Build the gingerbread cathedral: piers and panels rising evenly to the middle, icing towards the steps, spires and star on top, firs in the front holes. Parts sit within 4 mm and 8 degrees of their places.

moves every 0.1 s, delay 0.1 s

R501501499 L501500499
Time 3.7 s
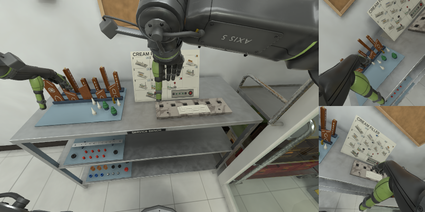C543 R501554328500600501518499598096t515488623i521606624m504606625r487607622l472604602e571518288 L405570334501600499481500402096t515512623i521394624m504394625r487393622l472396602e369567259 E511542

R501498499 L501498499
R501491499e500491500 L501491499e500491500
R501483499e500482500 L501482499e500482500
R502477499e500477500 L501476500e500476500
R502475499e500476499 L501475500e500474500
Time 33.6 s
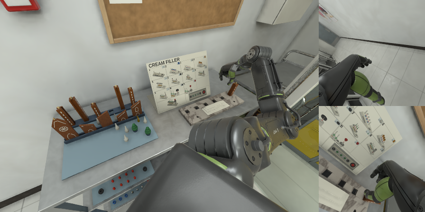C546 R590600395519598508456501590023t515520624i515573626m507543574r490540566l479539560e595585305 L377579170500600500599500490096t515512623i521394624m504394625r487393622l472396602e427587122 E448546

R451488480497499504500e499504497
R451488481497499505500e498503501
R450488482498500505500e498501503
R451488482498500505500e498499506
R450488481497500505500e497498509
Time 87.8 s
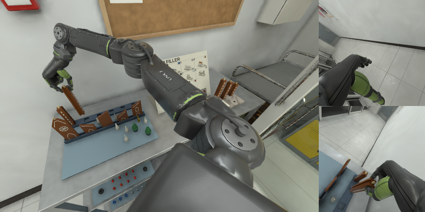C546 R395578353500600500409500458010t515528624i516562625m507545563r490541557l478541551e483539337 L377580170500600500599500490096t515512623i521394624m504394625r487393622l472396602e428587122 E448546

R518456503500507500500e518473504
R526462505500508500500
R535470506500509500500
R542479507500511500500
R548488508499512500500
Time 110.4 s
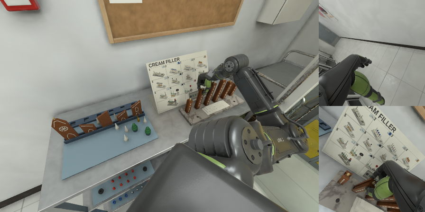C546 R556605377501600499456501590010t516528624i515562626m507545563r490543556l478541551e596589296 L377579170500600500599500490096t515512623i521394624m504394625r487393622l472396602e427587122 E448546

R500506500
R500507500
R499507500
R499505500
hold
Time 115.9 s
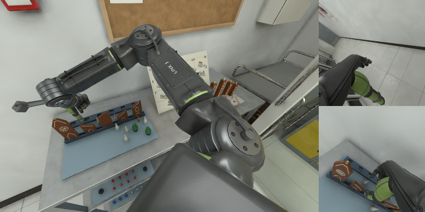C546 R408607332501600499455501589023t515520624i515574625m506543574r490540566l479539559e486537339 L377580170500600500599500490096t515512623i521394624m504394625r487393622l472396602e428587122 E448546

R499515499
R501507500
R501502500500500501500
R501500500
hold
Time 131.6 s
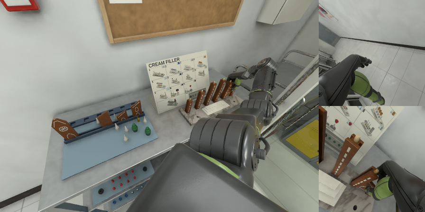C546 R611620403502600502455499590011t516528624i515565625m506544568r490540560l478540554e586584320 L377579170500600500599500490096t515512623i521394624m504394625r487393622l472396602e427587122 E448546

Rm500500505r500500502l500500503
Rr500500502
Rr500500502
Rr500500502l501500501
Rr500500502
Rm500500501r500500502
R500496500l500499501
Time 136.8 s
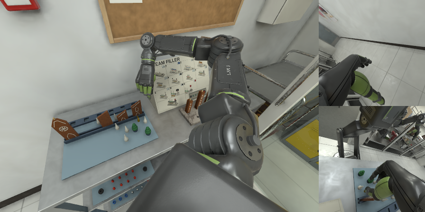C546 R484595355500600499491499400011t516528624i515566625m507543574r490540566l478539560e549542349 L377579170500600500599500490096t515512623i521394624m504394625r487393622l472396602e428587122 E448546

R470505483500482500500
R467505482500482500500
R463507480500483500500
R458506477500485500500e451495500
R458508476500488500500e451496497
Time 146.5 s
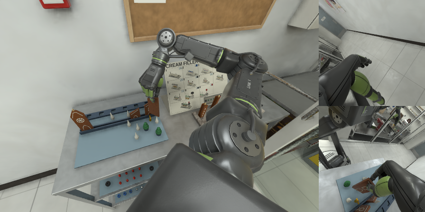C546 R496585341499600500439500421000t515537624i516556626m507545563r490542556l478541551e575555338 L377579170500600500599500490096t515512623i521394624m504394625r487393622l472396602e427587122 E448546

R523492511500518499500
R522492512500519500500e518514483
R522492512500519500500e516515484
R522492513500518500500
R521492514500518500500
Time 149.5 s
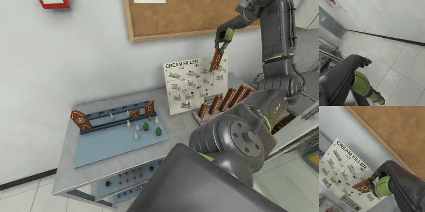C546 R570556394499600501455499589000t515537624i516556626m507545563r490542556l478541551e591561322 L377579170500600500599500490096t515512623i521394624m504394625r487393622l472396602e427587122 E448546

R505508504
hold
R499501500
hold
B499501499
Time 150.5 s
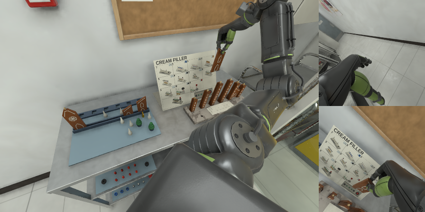C546 R572558395500600500455500589000t515537625i516555626m507545563r490543556l478542551e590561322 L377579169500600500599500490096t515512623i521394624m504394625r487393622l472396602e427587122 E448546

B471519470
R496502504500500500500 B484511483
R496503505
hold
hold
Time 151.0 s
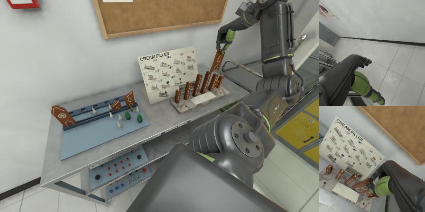C546 R572558396500600501455499589000t515537625i516555626m507545563r490543556l478542551e591561322 L377579170500600500599500490096t515512623i521394624m504394625r487393622l472396602e427586122 E448546

hold
hold
hold
hold
R500501502
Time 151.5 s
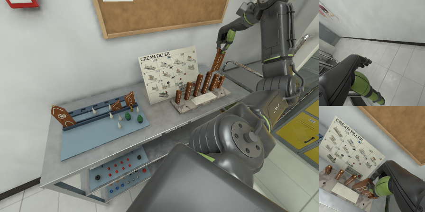C546 R572558396500600501455499589000t515537625i516555626m507545563r490543556l478542551e590561322 L377579170500600500599500490096t515512623i521394624m504394625r487393622l472396602e427587122 E448546

R503501505
R506501511499500500500
R511501525
R515503537
R516509541
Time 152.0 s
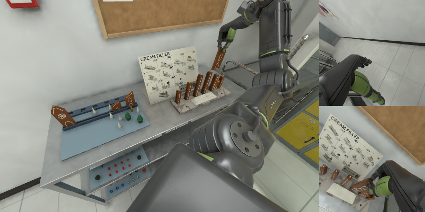C546 R577558406500600499455500589000t516537625i516555626m507545563r490543556l478542551e585557329 L377579170500600500599500490096t515512623i521394624m504394625r487393622l472396602e427587122 E448546

R515514537501500499500
R510517523
R505516511
R502509504
hold
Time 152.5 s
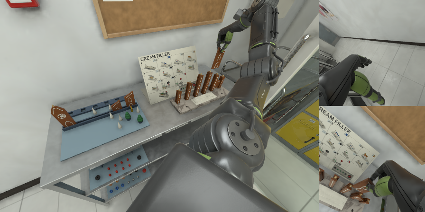C546 R582565417500600500454500589000t516537625i516555626m507545563r490543556l478542551e579553335 L377579170500600500599500490096t515512623i521394624m504394625r487393622l472396602e427587122 E448546

R499501500
hold
R500501500
R500503500501501499500
R499506500
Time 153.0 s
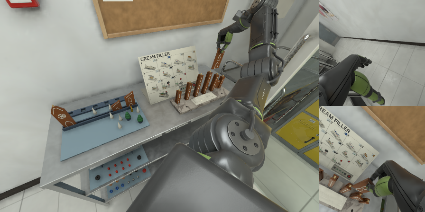C546 R582566417501600501455500589000t516537625i516555626m507545563r490543556l478542551e580554334 L377579170500600500599500490096t515512623i521394624m504394625r487393622l472396602e427587122 E448546

R499508499502501499500
R500507499
R500504499501500499500
hold
hold
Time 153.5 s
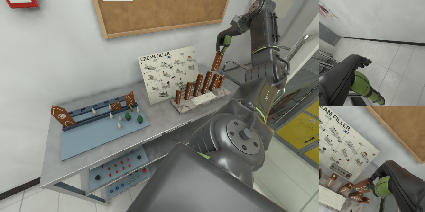C546 R582568417503600503456499590000t516537625i516555626m507545563r490543556l478542551e583555331 L377579170500600500599500490096t515512623i521394624m504394625r487393622l472396602e427587122 E448546

hold
hold
R499501500
R498501500
hold
R499500499
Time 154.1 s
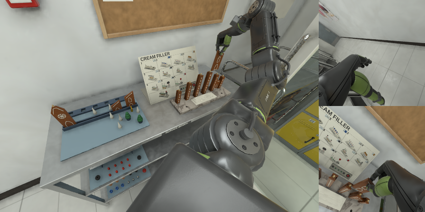C546 R581568417503600503456499590000t516537625i516555626m507545563r490543556l478542551e583555331 L377579170500600500599500490096t515512623i521394624m504394625r487393622l472396602e427587122 E448546

hold
hold
R500501499
R501502498499501500500
hold
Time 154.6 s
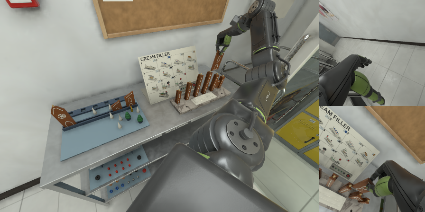C546 R582568417503600502456499590000t516537625i516555626m507545563r490543556l478542551e583555331 L377579170500600500599500490096t515512623i521394624m504394625r487393622l472396602e427587122 E448546

R500501499500500500500
hold
hold
hold
R499502500501500501500t501509497
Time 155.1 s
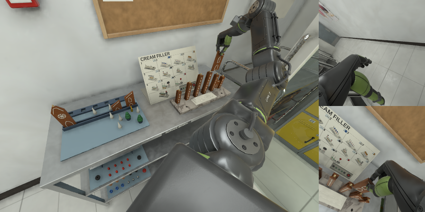C546 R582568416503600502456499590000t516537625i516555626m507545563r490543556l478542551e583556331 L377579170500600500599500490096t515512623i521394624m504394625r487393622l472396602e427587122 E448546

R499505500
R500507499
R499507499
R499507500
hold
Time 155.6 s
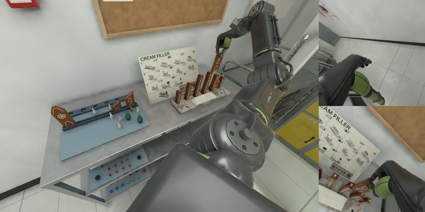C546 R582571416502600503456498590000t515537624i516555626m507545563r490543556l478542551e585557329 L377579170500600500599500490096t515512623i521394624m504394625r487393622l472396602e427587122 E448546

hold
hold
R500506500
R500511500
R500512499
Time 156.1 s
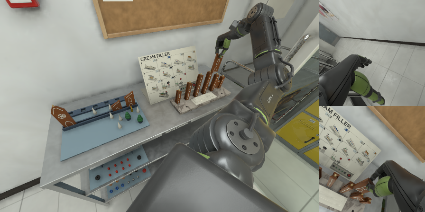C546 R582573416502600503456498590000t515537624i516555626m507545563r490543556l478542551e586557328 L377579170500600500599500490096t515512623i521394624m504394625r487393622l472396602e427587122 E448546

R499512499
R500510499500501500500
R499507500
R499506500
R500506500
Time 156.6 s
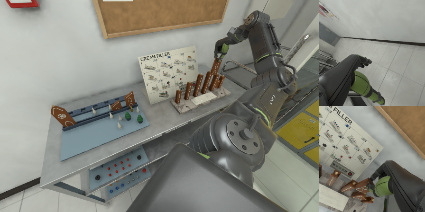C546 R582578416502600503457498590000t515537624i516555626m507545563r490543556l478542551e588558326 L377579170500600500599500490096t515512623i521394624m504394625r487393622l472396602e427587122 E448546

R500506500
R499506500
R499504499
hold
R499501500
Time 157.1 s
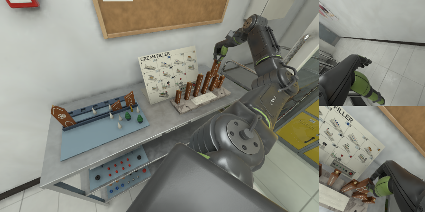C546 R582580416502600503457498590000t515537624i516555626m507545563r490543556l478542551e588559325 L377579170500600500599500490096t515512623i521394624m504394625r487393622l472396602e427587122 E448546

hold
hold
R500505500
R500511500
R500518500e502508497
R499523500e503509495
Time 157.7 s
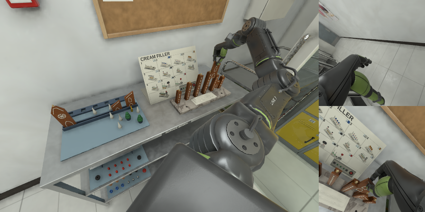C546 R582585416502600503457498590000t515537624i516555626m507545563r490543556l478542551e589561324 L377579170500600500599500490096t515512623i521394624m504394625r487393622l472396602e427587122 E448546

R499527500501500499500
R500530500
R500530500500501500500
R499529500
R499527500
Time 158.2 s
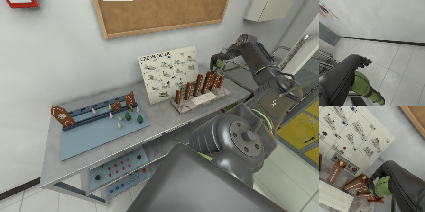C546 R582600417503600503457498590000t515537624i516555626m507545563r490543556l478542551e591564321 L377579170500600500599500490096t515512623i521394624m504394625r487393622l472396602e427587122 E448546

R500523500
R500517500
R500512500
R499508500
R499506499
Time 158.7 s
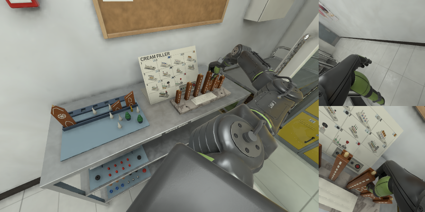C546 R582609417502600503457498590000t515537624i516555626m507545563r490543556l478542551e591566320 L377579170500600500599500490096t515512623i521394624m504394625r487393622l472396602e427587122 E448546

R499505500
R500505500
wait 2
Rt500507498i501493498
Rt500502499i500498499
Rt500499500i500501500
Rt500497500i499503500
Rt500495500i499505500
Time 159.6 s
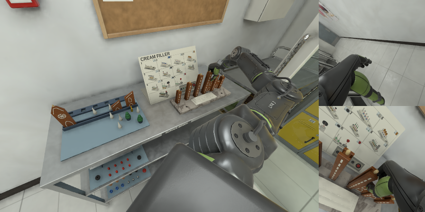C546 R582610417502600503457498590000t515536624i516557626m507545563r490543556l478542551e592566320 L377579170500600500599500490096t515512623i521394624m504394625r487393622l472396602e427587122 E448546

Rt500491500i499509500m500500502r500498503l501498502
Rt500494500i499507500m500499507r500497504l500499503
Rm500499505r500500505l501498505
Rr500499504l500499503
Rm499499504r500500502
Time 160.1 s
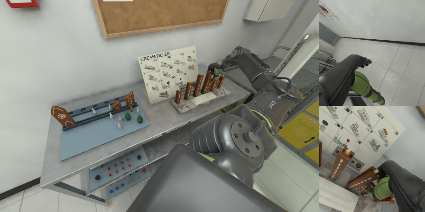C546 R582610417502600503457498590011t515528624i515566626m507543568r490541561l479540555e592566320 L377579170500600500599500490096t515512623i521394624m504394625r487393622l472396602e427587122 E448546

Rr500500502l500500502
Rr500500502
Rm500500502r500499503
Rm500501502r500500502l500500502
Rr500500502
R499499500
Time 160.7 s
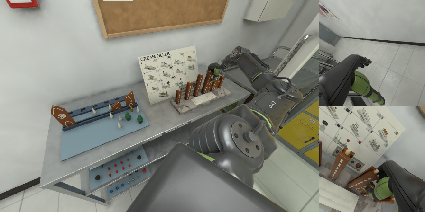C546 R582610417502600503457498590011t515528624i515566626m506543573r490540565l478540559e592566320 L377579170500600500599500490096t515512623i521394624m504394625r487393622l472396602e427587122 E448546

R499492500m500501501l501499501
R499482500
R499470499
R499461499
R495458498e496495506
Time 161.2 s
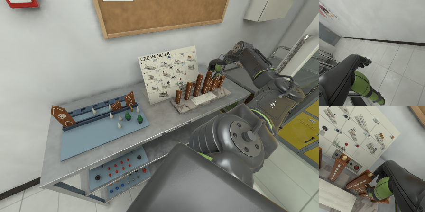C546 R582600416502600503457498590012t515528624i515566626m506544574r490540566l479539560e591563321 L377579170500600500599500490096t515512623i521394624m504394625r487393622l472396602e427587122 E448546

R489460496e496496507
R475468491e500496502
R462478486
R455487483500499500500
R452494482
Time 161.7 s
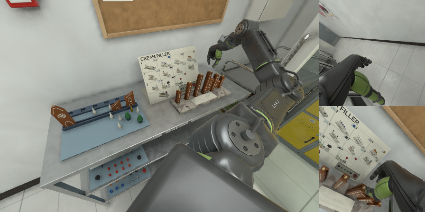C546 R569582412503600504457498590012t515528624i515566626m506544574r490540566l479539560e592562321 L377579170500600500599500490096t515512623i521394624m504394625r487393622l472396602e427587122 E448546

R451499482
R451502482
R450503482
R450503482499500501500e495498507
R450502482498499501500e491499512
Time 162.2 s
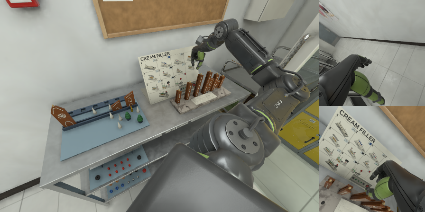C546 R543581402503600504457498590012t515528624i515566626m506544574r490540566l479539560e591561321 L377579170500600500599500490096t515512623i521394624m504394625r487393622l472396602e427587122 E448546

R451502482
R451503482
R450503481
R451503482
R451503482
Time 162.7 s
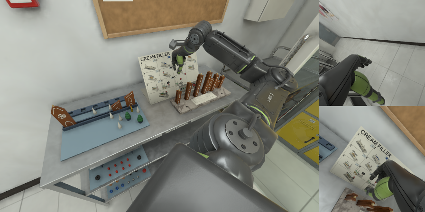C546 R516582392502600503456498590012t515528624i515566626m506544574r490540566l479539560e585558329 L377579170500600500599500490096t515512623i521394624m504394625r487393622l472396602e427587122 E448546

R451503482
R451503483499499500500
R451502483
R451502482
R451503481
